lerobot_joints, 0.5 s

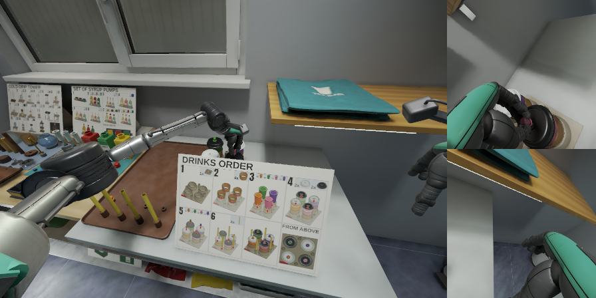R joints 55 67 -30 133 55 -108 70, 426 -284 295, 0 0 -100, 89 -46 0, 96, tips 15 -12 123, 21 106 124, 4 106 125, -13 107 122, -28 104 102. L joints 76 36 -70 79 59 -61 20, 639 131 160, 1 3 -100, -92 38 0, 5, tips 15 -35 124, 23 -55 125, 7 -55 125, -10 -43 56, -22 -42 51. Torso joints 284. Base. Camera 123 24 554, 77 23 -59, 27 -96 -2
{"right_j1.pos": 55.0, "right_j2.pos": 67.4, "right_j3.pos": -29.9, "right_j4.pos": 132.6, "right_j5.pos": 55.2, "right_j6.pos": -108.0, "right_j7.pos": 70.3, "right_grip.pos": 100, "right_thumb_x.pos": 15.0, "right_thumb_y.pos": -12.0, "right_thumb_z.pos": 123.1, "right_index_x.pos": 21.1, "right_index_y.pos": 105.6, "right_index_z.pos": 124.2, "right_middle_x.pos": 4.0, "right_middle_y.pos": 106.3, "right_middle_z.pos": 125.3, "right_ring_x.pos": -12.5, "right_ring_y.pos": 106.7, "right_ring_z.pos": 121.6, "right_little_x.pos": -28.1, "right_little_y.pos": 104.4, "right_little_z.pos": 102.2, "left_j1.pos": 75.8, "left_j2.pos": 35.6, "left_j3.pos": -69.6, "left_j4.pos": 79.3, "left_j5.pos": 59.3, "left_j6.pos": -61.1, "left_j7.pos": 20.1, "left_grip.pos": 5, "left_thumb_x.pos": 14.6, "left_thumb_y.pos": -35.4, "left_thumb_z.pos": 123.6, "left_index_x.pos": 23.5, "left_index_y.pos": -55.4, "left_index_z.pos": 125.5, "left_middle_x.pos": 6.6, "left_middle_y.pos": -55.1, "left_middle_z.pos": 125.2, "left_ring_x.pos": -10.2, "left_ring_y.pos": -43.1, "left_ring_z.pos": 55.8, "left_little_x.pos": -21.7, "left_little_y.pos": -41.5, "left_little_z.pos": 51.1, "t1.pos": 283.9, "forward.pos": 0.0, "left.pos": 0.0, "turn_left.pos": 0.0}

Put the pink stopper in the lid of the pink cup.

{"right_j1.pos": 55.0, "right_j2.pos": 67.4, "right_j3.pos": -29.9, "right_j4.pos": 132.6, "right_j5.pos": 55.2, "right_j6.pos": -108.0, "right_j7.pos": 70.3, "right_grip.pos": 100, "right_thumb_x.pos": 14.9, "right_thumb_y.pos": -12.0, "right_thumb_z.pos": 123.1, "right_index_x.pos": 21.1, "right_index_y.pos": 105.6, "right_index_z.pos": 124.2, "right_middle_x.pos": 3.9, "right_middle_y.pos": 106.3, "right_middle_z.pos": 125.3, "right_ring_x.pos": -12.6, "right_ring_y.pos": 106.7, "right_ring_z.pos": 121.6, "right_little_x.pos": -28.1, "right_little_y.pos": 104.3, "right_little_z.pos": 102.2, "left_j1.pos": 75.3, "left_j2.pos": 35.2, "left_j3.pos": -69.6, "left_j4.pos": 78.0, "left_j5.pos": 59.3, "left_j6.pos": -60.2, "left_j7.pos": 19.2, "left_grip.pos": 0, "left_thumb_x.pos": 15.5, "left_thumb_y.pos": -45.0, "left_thumb_z.pos": 120.6, "left_index_x.pos": 22.5, "left_index_y.pos": -50.5, "left_index_z.pos": 123.5, "left_middle_x.pos": 5.6, "left_middle_y.pos": -50.1, "left_middle_z.pos": 123.2, "left_ring_x.pos": -10.7, "left_ring_y.pos": -42.6, "left_ring_z.pos": 56.0, "left_little_x.pos": -21.3, "left_little_y.pos": -41.5, "left_little_z.pos": 51.2, "t1.pos": 283.9, "forward.pos": 0.0, "left.pos": 0.0, "turn_left.pos": 0.0}
